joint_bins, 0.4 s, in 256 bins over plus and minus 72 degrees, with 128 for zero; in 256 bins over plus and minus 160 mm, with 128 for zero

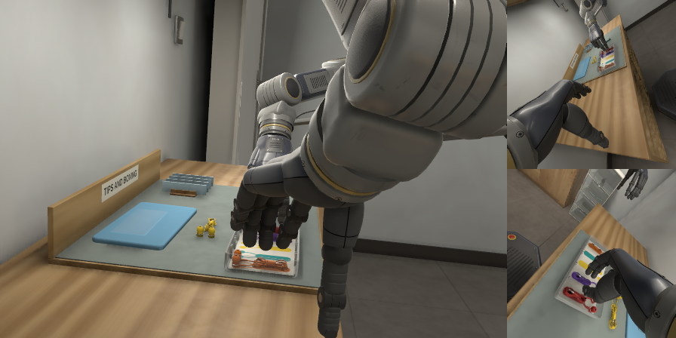R joints 46 81 -101 103 104 -52 -43, 392 -55 61, -1 1 -100, -4 100 1, 21, tips 15 29 124, 24 65 125, 7 65 126, -10 40 66, -21 39 59. L joints 16 107 113 90 -96 -115 -164, 349 393 145, 8 -18 -98, -40 89 -20, 96, tips 15 12 123, 21 -106 124, 4 -106 125, -13 -107 122, -28 -104 102. Torso joints 509. Base. Camera 358 780 313, 10 -97 -21, -99 -11 8

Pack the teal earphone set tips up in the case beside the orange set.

145 126 135 116 145 100 83 69 128 128 128 128 128 128 128 128 128 128 128 128 128 128 128 128 128 128 128 128 128 128 255 128 128 128 128 128 128 128 128 128 128 128 128 128 128 128 127 128 128 128
